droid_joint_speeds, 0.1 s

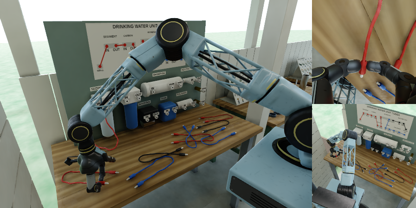R joints -15 60 41 90 -47 55 115, 592 464 38, -6 -10 -99, 76 -65 2, 8, tips 0 -18 157, 30 127 154, 0 14 159, -30 126 156. Torso joints 534. Base. Camera 8 627 636, 71 -58 -39, -64 -76 -3

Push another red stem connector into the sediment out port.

[-0.07, -0.24, 0.21, 0.03, -0.19, 0.33, -0.73, 1.00, 0.000, 0.000, 0.000, 0.000, 0.000, 0.000, 0.000, 0.000, 0.000, 0.000, 0.000, 0.000, -0.005, 0.000, 0.000, 0.00]
